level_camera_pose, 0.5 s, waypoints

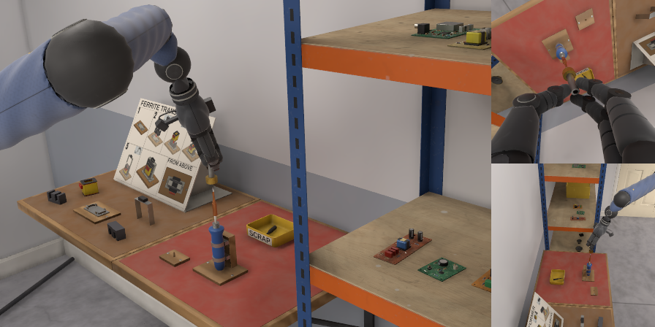R -112 500 1416, 22 93 30, -26 -24 93, 2, tips 0 -15 177, 15 13 179, -15 5 176. Base. Camera 800, -2 34 94, 100 7 0
R472625604522593530474476593002t500500500i500500500m500500500 B500500500

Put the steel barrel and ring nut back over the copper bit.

R471639605527593526473481594000t500507497i500490496
